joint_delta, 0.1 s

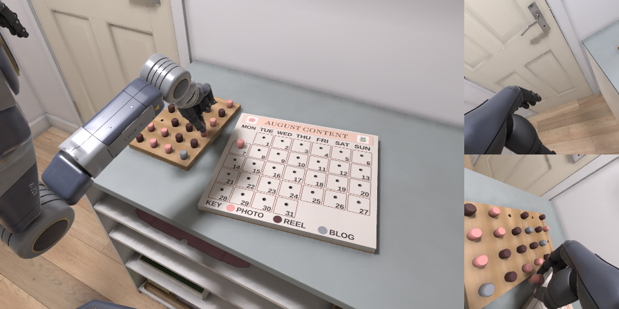R joints -53 20 75 99 -3 -66 -52, 505 -257 842, 10 -28 -95, 94 33 1, 6, tips 15 32 124, 16 60 125, 7 45 63, -10 42 56, -22 42 51. L joints 4 31 -2 108 2 -103 -1, 514 208 1006, 0 0 -100, -100 0 0, 96, tips 15 12 123, 21 -106 124, 4 -106 125, -13 -107 122, -28 -104 102. Torso joints 618. Base. Camera -80 -486 1353, 69 18 -70, 23 -97 -3

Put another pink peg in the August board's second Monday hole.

R568463516515597463400494t502516495i503484495m500499501r500500500l500500500 L500499500500500501500500
